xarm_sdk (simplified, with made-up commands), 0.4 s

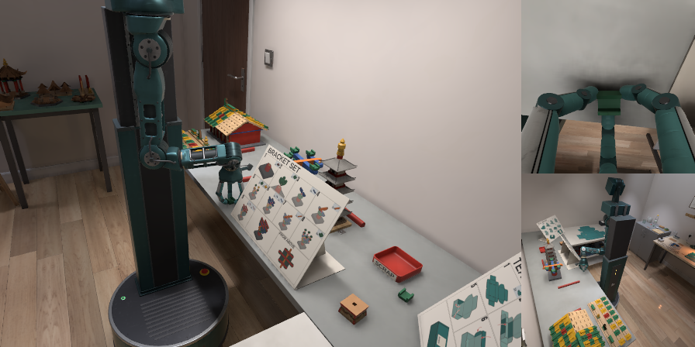R 103 246 17, 0 0 -100, 93 -36 0, 31, tips 0 -23 153, 22 13 153, -19 11 152. Base. Camera 1165 -235 729, -77 45 -45, 48 88 5
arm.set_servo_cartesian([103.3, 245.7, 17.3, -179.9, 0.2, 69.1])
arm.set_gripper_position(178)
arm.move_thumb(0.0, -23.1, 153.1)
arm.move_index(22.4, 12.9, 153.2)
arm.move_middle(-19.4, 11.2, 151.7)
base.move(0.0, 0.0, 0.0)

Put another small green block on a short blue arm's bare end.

arm.set_servo_cartesian([101.9, 256.4, 53.6, -179.9, 0.1, 68.6])
arm.set_gripper_position(92)
arm.move_thumb(0.0, -18.2, 151.4)
arm.move_index(16.2, 8.8, 151.0)
arm.move_middle(-17.3, 10.2, 150.7)
